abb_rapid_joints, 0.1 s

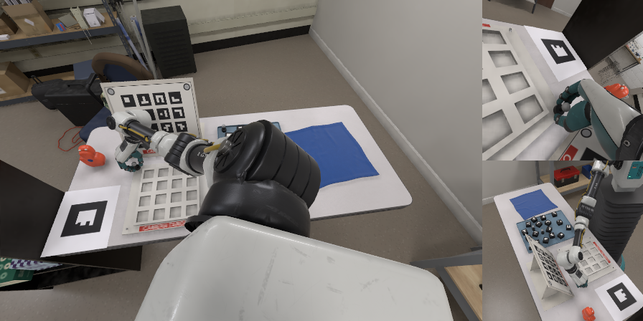R joints 38 23 48 53 -75 -74, 548 -358 31, 0 0 -100, 60 80 0, 17, tips 15 30 124, 24 63 125, 6 62 125, -10 43 56, -22 42 51. Torso joints 415. Base. Head -75 57. Camera 13 -72 724, 13 -52 -84, -97 -26 1
MoveAbsJ [38.0,23.0,47.6,53.4,-75.0,-73.7], vmax, fine, tool0;
g_MoveTo 17.3;
Set_thumb [15.5,29.9,124.3];
Set_index [23.8,62.9,125.3];
Set_middle [5.6,61.6,125.2];
Set_ring [-10.0,42.9,56.0];
Set_little [-22.0,41.7,50.8];
Set_torso [415.0];
Set_base [0.0,0.0,0.0];
Set_head [-75.0,57.0];

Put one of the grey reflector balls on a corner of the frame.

MoveAbsJ [38.0,23.0,47.4,53.4,-74.8,-73.9], vmax, fine, tool0;
g_MoveTo 2.6;
Set_thumb [16.0,40.4,121.6];
Set_index [22.8,58.8,124.3];
Set_middle [6.3,56.6,123.1];
Set_ring [-10.1,43.1,56.0];
Set_little [-21.6,41.7,50.7];
Set_head [-74.9,57.0];
